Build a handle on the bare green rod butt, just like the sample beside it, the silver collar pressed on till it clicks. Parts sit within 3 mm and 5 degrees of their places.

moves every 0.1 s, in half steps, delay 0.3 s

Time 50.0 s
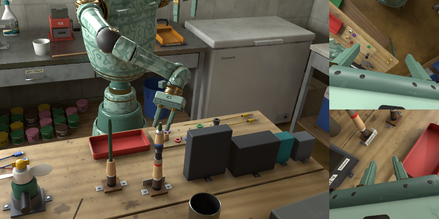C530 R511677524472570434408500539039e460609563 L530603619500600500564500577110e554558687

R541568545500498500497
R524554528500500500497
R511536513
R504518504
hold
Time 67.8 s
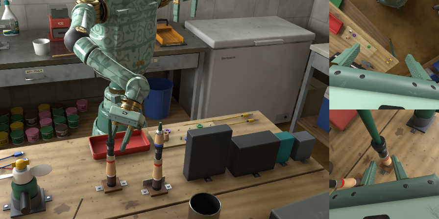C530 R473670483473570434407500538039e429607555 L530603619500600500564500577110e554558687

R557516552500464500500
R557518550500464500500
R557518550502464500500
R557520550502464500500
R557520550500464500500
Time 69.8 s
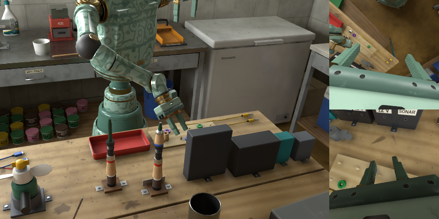C530 R532690539553570453435499424039e440614557 L530603619500600500564500577110e554558687

R508514507500494498500
R502504502
hold
hold
R498506500
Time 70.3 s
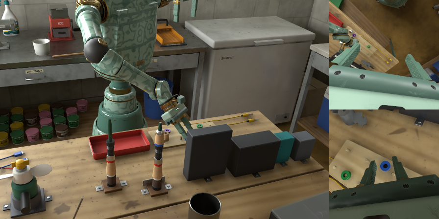C530 R540698546561571464450499414039e446618559 L530603619500600500564500577110e554558687

R498516502
R500518502
R500514500
R498508500
hold
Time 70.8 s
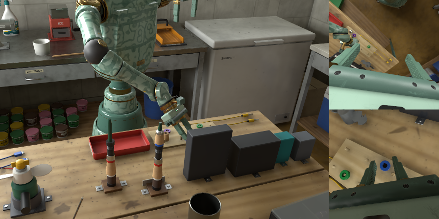C530 R539700546561570464450499413039e446619559 L530603619500600500564500577110e554558687

hold
R500498500498500500461
hold
hold
hold
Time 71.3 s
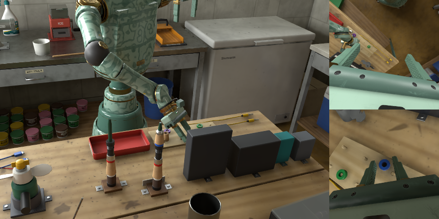C530 R539702546561570464450499413039e446621560 L530603619500600500564500577110e554558687

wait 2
R500484502
R498466500
R491438491500506500500e489452487
R479420479502514502500e479440485
R462416461502524502500e465444484
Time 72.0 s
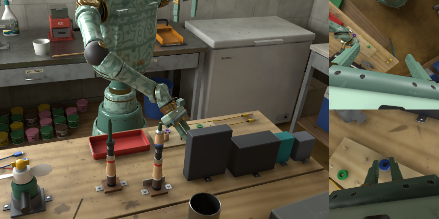C530 R539700546561570463450499413026e446621560 L530603619500600500564500577110e554558687

R447428448500532500500e457458487
R440434440500536500500
R438434436500538500500
R438436438500538500500
R438436438500538500500
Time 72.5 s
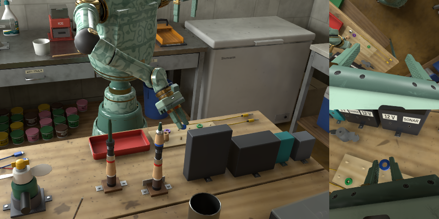C530 R531681536553570453435499424026e439608556 L530603619500600500564500577110e554558687

R438434438500540502500
R438434438500540502500
R436432438498540500500
R436434438498538500500
R436434438500538500500e480470503
